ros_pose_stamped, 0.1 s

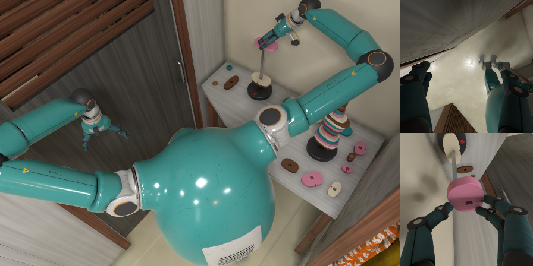R 448 -440 337, 50 33 -80, -42 90 10, 47, tips 0 -33 145, 12 37 147, -12 25 145. L 278 282 285, 7 7 -100, -8 -99 -8, 126, tips 0 75 145, 12 -74 147, -12 -74 147. Base. Camera -387 74 1113, 55 -11 -82, -34 -93 -10
right_pose: {position: {x: 0.4482, y: -0.4402, z: 0.3374}, orientation: {x: -0.190, y: 0.929, z: 0.117, w: 0.295}}
right_gripper: {position: 0.0469}
right_thumb: {thumb_x: 0.0000, thumb_y: -0.0329, thumb_z: 0.1454}
right_index: {index_x: 0.0115, index_y: 0.0372, index_z: 0.1470}
right_middle: {middle_x: -0.0115, middle_y: 0.0248, middle_z: 0.1451}
left_pose: {position: {x: 0.2777, y: 0.2822, z: 0.2850}, orientation: {x: -0.998, y: 0.041, z: -0.032, w: 0.038}}
left_gripper: {position: 0.1261}
left_thumb: {thumb_x: 0.0000, thumb_y: 0.0751, thumb_z: 0.1454}
left_index: {index_x: 0.0115, index_y: -0.0741, index_z: 0.1465}
left_middle: {middle_x: -0.0115, middle_y: -0.0741, middle_z: 0.1465}
base: {forward: 0.0000, left: 0.0000, turn_left: 0.000}

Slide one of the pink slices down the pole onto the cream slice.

right_pose: {position: {x: 0.4737, y: -0.4496, z: 0.3414}, orientation: {x: -0.152, y: 0.936, z: 0.109, w: 0.298}}
right_gripper: {position: 0.0321}
right_thumb: {thumb_x: 0.0000, thumb_y: -0.0244, thumb_z: 0.1435}
right_index: {index_x: 0.0115, index_y: 0.0234, index_z: 0.1451}
right_middle: {middle_x: -0.0115, middle_y: 0.0247, middle_z: 0.1451}
left_pose: {position: {x: 0.2781, y: 0.2821, z: 0.2850}, orientation: {x: -0.998, y: 0.041, z: -0.032, w: 0.037}}
base: {forward: -0.0001, left: 0.0000, turn_left: 0.000}
